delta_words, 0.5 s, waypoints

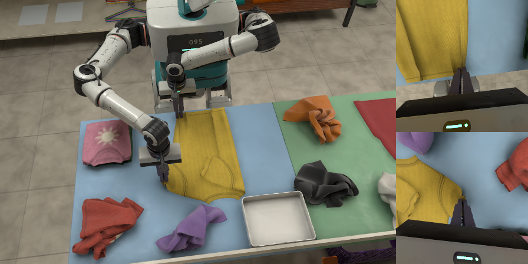R -126 1100 630, 0 100 0, -99 0 -12, 3. L -83 1100 910, 0 100 -1, -99 0 -13, 4. Base. Camera 1115, -1 80 60, 100 1 0

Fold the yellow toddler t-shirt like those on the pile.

R right 2 up 12 tipnear 1 tipleft 1 close 2 L right 2 up 1 tipleft 1 close 3
